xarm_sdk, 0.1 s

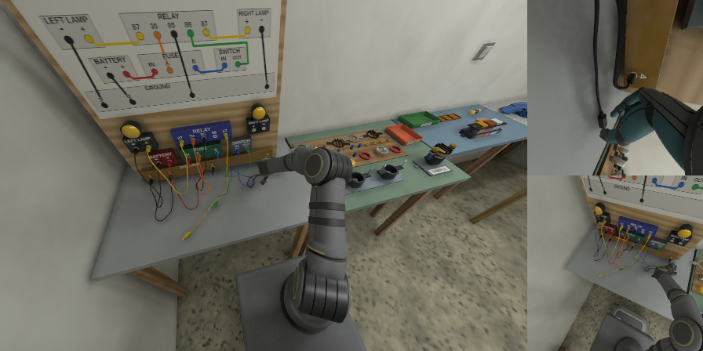R 605 -115 24, 4 -70 -72, 100 6 0, 15, tips 13 20 104, 13 58 105, 5 37 62. Base. Head -15 48. Camera 16 138 669, 65 -17 -74, -26 -97 0
arm.set_servo_cartesian([604.6, -114.6, 23.9, -179.9, 44.1, 93.6])
arm.set_gripper_position(157)
arm.move_thumb(12.8, 19.8, 104.4)
arm.move_index(13.0, 58.0, 105.3)
arm.move_middle(4.8, 36.8, 62.2)
base.move(0.0, 0.0, 0.0)
head.move(-14.9, 48.1)

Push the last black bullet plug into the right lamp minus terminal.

arm.set_servo_cartesian([605.9, -115.0, 13.1, -180.0, 44.0, 93.3])
arm.set_gripper_position(94)
arm.move_thumb(12.8, 23.9, 104.4)
arm.move_index(13.0, 53.0, 105.3)
arm.move_middle(4.7, 36.8, 62.4)
head.move(-14.8, 48.0)
